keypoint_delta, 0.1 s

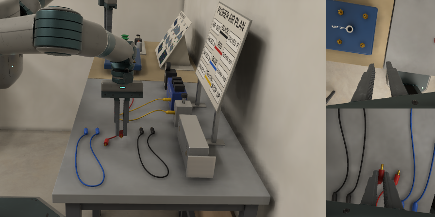R -97 553 1123, 2 99 -12, -99 0 -15, 13. L -237 377 1827, 0 100 0, 37 0 -93, 28. Base. Camera 604, 3 38 92, 100 -7 0

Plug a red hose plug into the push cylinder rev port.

R518469474495501507524501499 L500500500 B500500500
